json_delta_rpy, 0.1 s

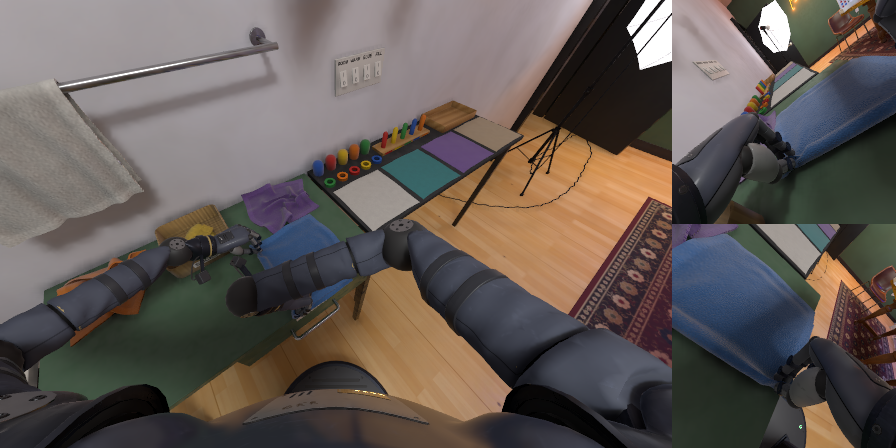R 334 118 832, -9 12 -99, 61 -78 -15, 0, tips 13 37 124, 21 51 126, 5 52 126, -12 46 119, -28 49 109. L 510 256 833, 24 -31 -92, -56 73 -39, 0, tips 16 -36 125, 22 -50 126, 4 -50 125, -12 -47 119, -27 -49 109. Base. Head 0 52. Camera 126 0 1456, 62 0 -79, 0 -100 0

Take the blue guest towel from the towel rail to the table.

{"right": {"position": {"x": -1.3, "y": 2.3, "z": -2.3}, "rotation": {"roll": -0.3, "pitch": -0.2, "yaw": 0.0}}, "left": {"position": {"x": -1.9, "y": 2.5, "z": -2.4}, "rotation": {"roll": 0.2, "pitch": 0.2, "yaw": 0.0}}}
